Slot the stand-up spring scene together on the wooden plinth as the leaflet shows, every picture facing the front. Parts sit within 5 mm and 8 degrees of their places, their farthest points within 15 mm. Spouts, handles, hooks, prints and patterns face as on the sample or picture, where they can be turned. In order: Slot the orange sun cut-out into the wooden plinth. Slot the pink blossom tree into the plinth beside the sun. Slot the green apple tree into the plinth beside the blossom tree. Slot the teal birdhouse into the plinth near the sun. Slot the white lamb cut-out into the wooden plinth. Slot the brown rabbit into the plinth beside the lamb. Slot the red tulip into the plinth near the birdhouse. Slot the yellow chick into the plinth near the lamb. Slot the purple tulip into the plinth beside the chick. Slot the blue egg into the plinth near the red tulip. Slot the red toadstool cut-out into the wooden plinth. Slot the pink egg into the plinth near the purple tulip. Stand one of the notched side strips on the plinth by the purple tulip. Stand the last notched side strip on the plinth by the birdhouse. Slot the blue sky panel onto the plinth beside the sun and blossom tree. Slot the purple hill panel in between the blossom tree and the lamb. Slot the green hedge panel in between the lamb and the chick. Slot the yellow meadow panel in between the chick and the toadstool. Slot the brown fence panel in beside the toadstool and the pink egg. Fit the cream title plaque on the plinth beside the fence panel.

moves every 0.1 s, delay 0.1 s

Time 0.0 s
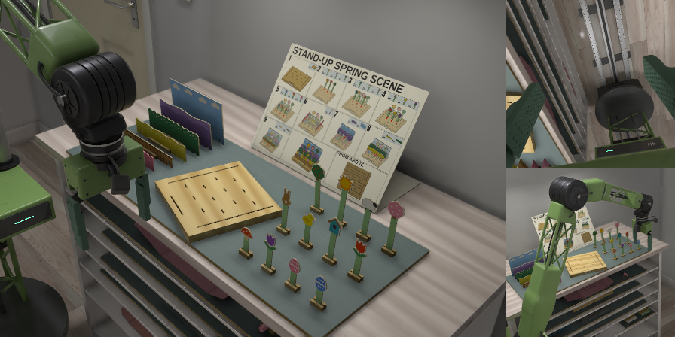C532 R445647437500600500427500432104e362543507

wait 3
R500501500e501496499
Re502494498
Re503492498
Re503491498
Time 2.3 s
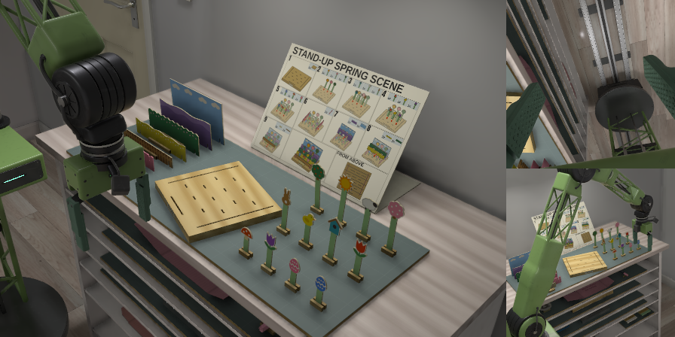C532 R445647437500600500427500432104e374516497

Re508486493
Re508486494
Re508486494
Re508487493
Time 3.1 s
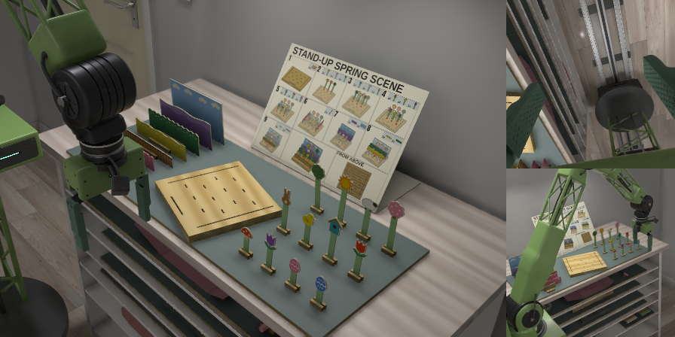C532 R445648437500600500427500432104e380506492

Re502496498
hold
hold
hold
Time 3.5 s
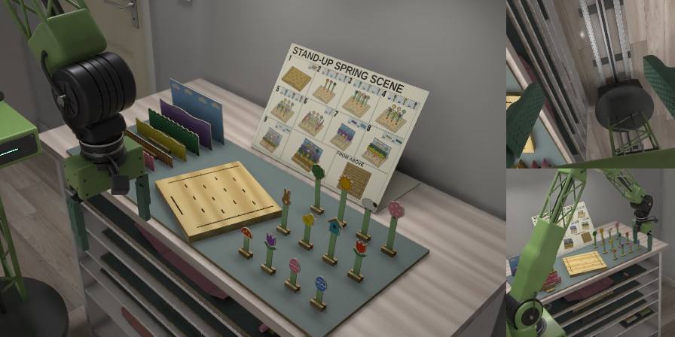C532 R445648437500600500427500432104e380505492

hold
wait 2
B500500502
B502500510
B504500524
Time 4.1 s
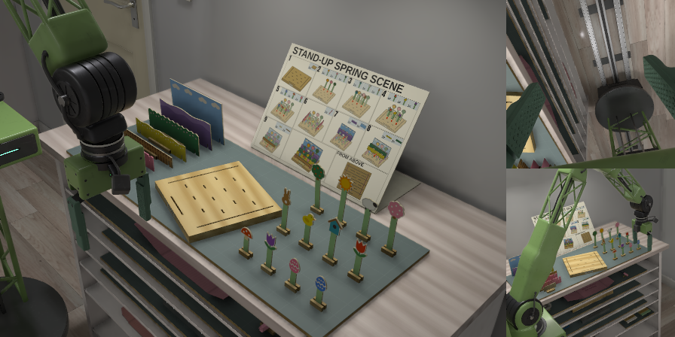C532 R446647438500600500427500431104e381505492

B506500539
B508500552
B510499562
B511499569
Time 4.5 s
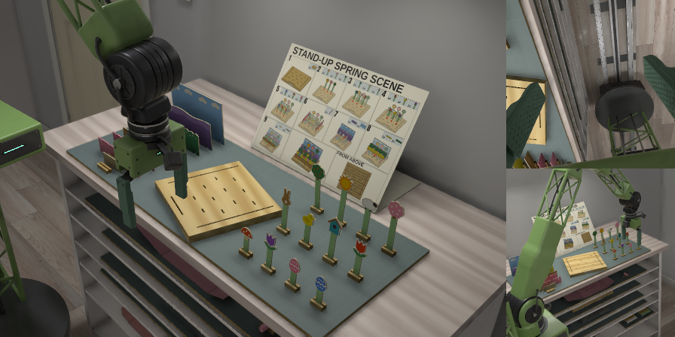C532 R466647459500600500438500421104e393505504

B512499572
B511497572
B510497568
B509498561
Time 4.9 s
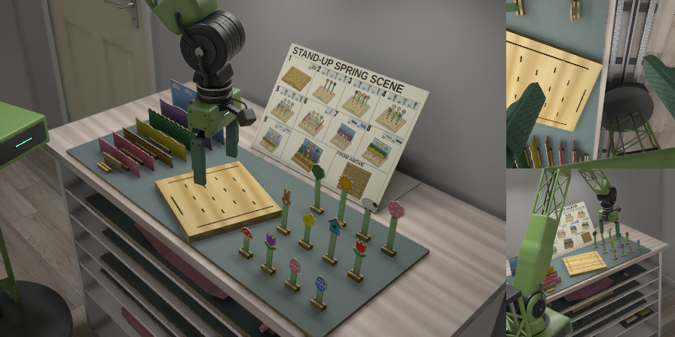C532 R487647494500600500456500410104e408505522

B507498551
B505498538
B503498523
B501499509
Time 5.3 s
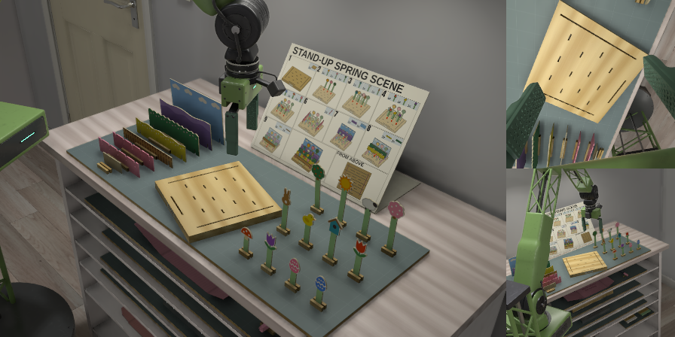C532 R496647516500600499468499405104e413505534

hold
hold
hold
hold
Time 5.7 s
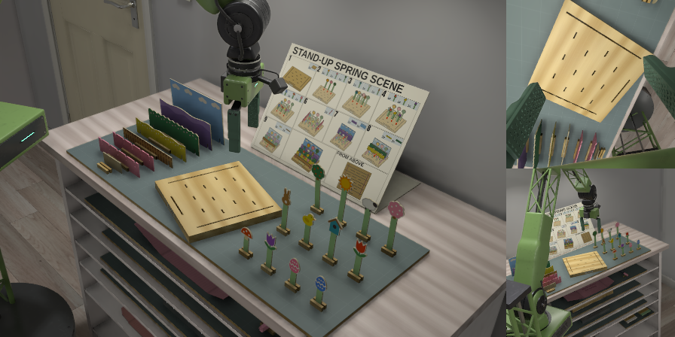C532 R496647516500600500468500405104e413505534

hold
R506495499500501500460
R514491498500502500460
R527495497500505500460
R540502496500509500460
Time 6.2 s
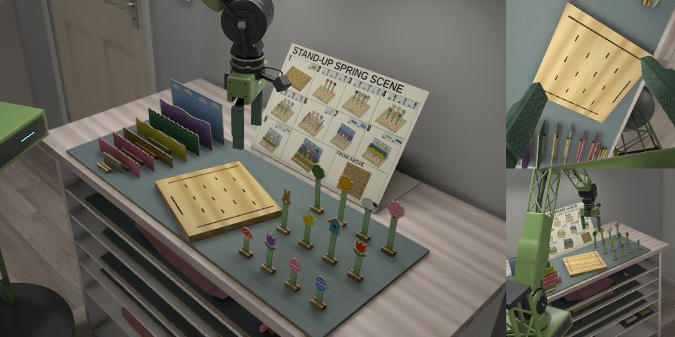C532 R499645516500600500466500406093e414506534

R547509495500513500460
R548512495500515500464
R548513494500515500500
R548516494500514499500
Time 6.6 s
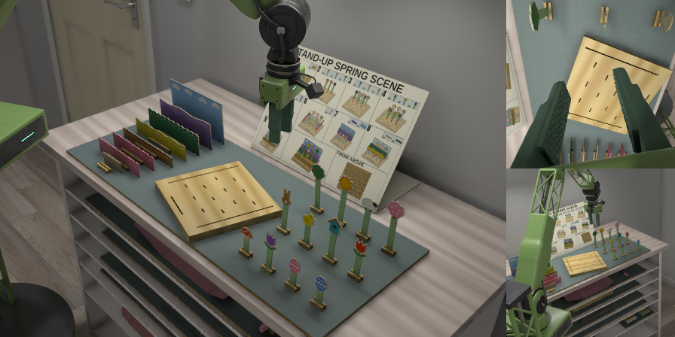C532 R518648513500600500450500413037e427516532

R547517494500514499500
R545518495500514500500
R543521495500511500500
R537523496500508499500
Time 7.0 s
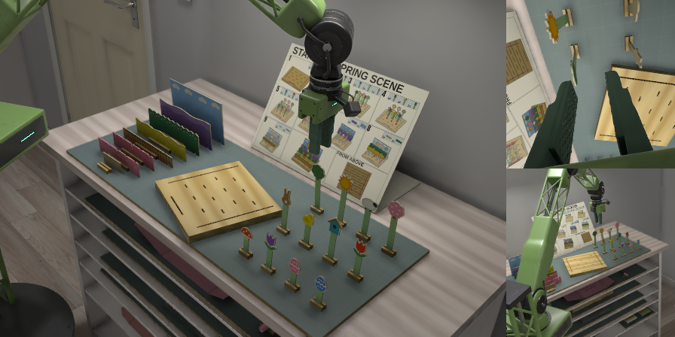C532 R540656510499600500431499427029e446535529

R525520497
R513515498
R505508499
hold
